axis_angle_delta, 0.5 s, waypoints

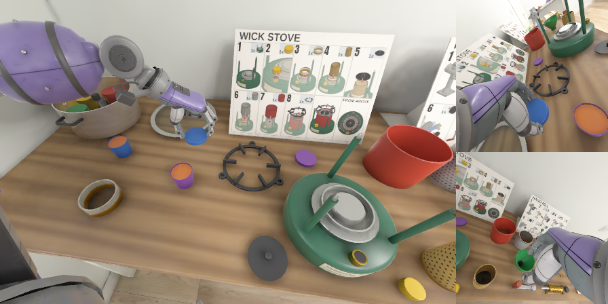R 454 -339 1153, 0 0 -100, 100 10 0, 40, tips 15 19 125, 24 74 125, 7 74 125, -10 40 66. L 418 310 949, 1 0 -100, -72 70 -1, 52, tips 15 -13 124, 24 -80 125, 6 -79 125, -10 -43 56. Base. Head 33 48. Camera 165 43 1269, 56 36 -74, 54 -84 0

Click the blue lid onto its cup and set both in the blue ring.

right position: 0.0 0.0 0.0; rotation: -0.94 0.19 -0.29 0.1; gripper: 4.0; thumb: 0.0 0.0 0.0; ring: 0.0 0.0 0.0
left position: -9.0 14.8 0.0; rotation: 0.03 0.04 1.00 8.1; gripper: 3.7; thumb: 0.4 -3.7 -1.0; index: -0.2 2.1 -0.4; middle: 0.0 1.8 -0.5; ring: 0.0 0.0 0.0
base: 0.0 0.0 0.0
